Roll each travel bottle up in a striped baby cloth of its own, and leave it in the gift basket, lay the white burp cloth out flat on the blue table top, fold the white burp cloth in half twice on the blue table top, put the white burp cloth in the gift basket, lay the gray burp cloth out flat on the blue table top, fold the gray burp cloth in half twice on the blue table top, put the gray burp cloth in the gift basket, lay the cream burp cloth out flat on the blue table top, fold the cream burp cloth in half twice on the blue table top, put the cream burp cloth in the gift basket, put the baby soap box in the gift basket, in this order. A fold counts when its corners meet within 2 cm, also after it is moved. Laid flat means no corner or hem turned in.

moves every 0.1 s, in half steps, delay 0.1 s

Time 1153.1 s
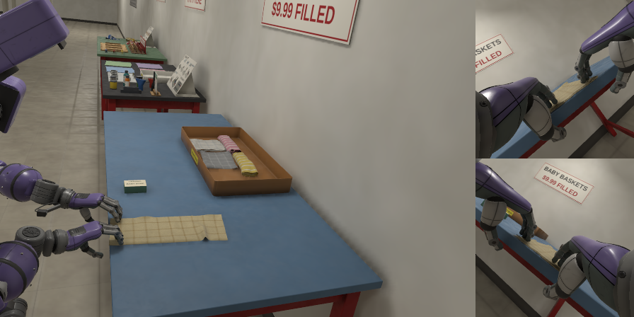C521 R429668481551576539561435546053t515513624i521581625m504581626r487581622e394639375 L420668510564577502423564497053t515487624i521419625m504419625r488419622e301641537

L500502500
R500502500
L500504500
L500504500
R500502500 L500506500
R500504500i500501500
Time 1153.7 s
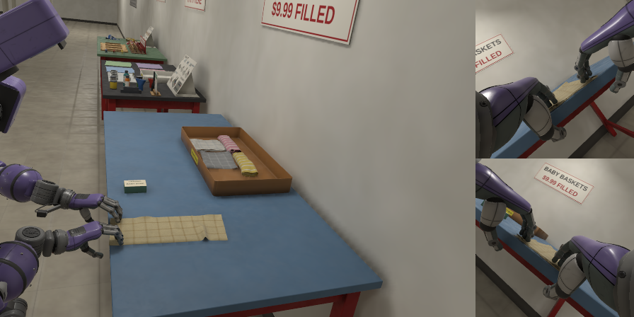C521 R429669481551576539561435546053t515513624i521581625m504581626r487581622e394639375 L420669510564577502424564497053t515487624i521419625m504419625r488419622e301641537

Li499500500
hold
Ri499500500
hold
Ri500499500
R500502500500500500500 L500504500501500498500i500501501
R498504499501500496500m501499499 L498506499502500494500
